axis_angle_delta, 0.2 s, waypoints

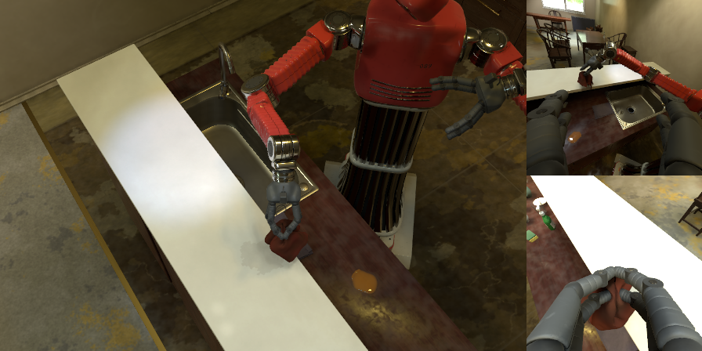R 752 -290 1234, 67 12 -73, 19 -98 1, 0, tips 19 -4 146, 18 5 147, -18 12 145, -18 -10 144. L 439 74 1468, 25 -88 -39, -93 -33 14, 126, tips 18 74 147, 18 -74 147, -18 -74 147, -18 74 147. Camera 1424 -171 2606, -52 -13 -85, -20 98 -3

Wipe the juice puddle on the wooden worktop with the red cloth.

right position: -2.7 4.8 0.0; rotation: -0.12 0.58 0.80 5.0; thumb: 0.0 3.0 -2.0; index: 0.0 -4.2 -3.3; middle: 0.0 -3.6 -2.4; ring: 0.0 3.5 -2.3
left position: 0.0 0.0 0.0
